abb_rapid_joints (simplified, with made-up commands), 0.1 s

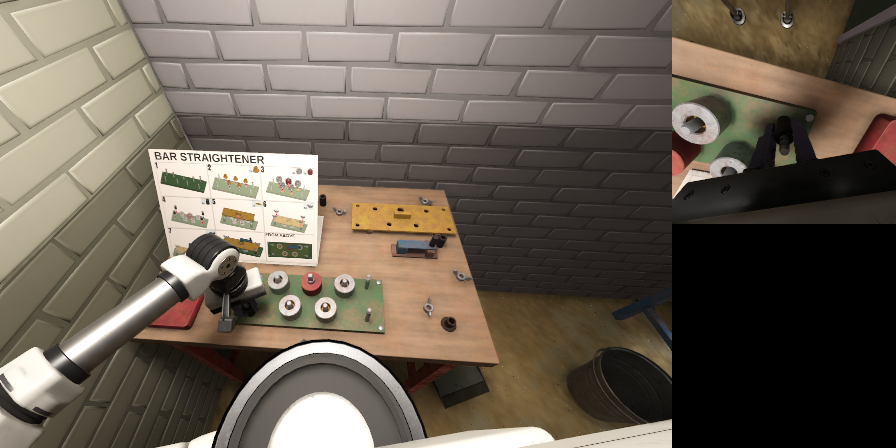R joints -100 93 102 138 97 80 125, 510 166 42, 0 0 -100, -28 96 0, 22. Torso joints 641. Base. Camera 246 -10 629, 65 -9 -76, -13 -99 0
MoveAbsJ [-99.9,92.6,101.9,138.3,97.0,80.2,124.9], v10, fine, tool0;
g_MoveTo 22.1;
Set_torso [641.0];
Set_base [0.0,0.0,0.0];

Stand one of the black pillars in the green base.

MoveAbsJ [-99.9,92.6,102.1,138.3,97.3,80.1,124.8], v10, fine, tool0;
g_MoveTo 33.1;
Set_base [0.1,0.1,0.0];
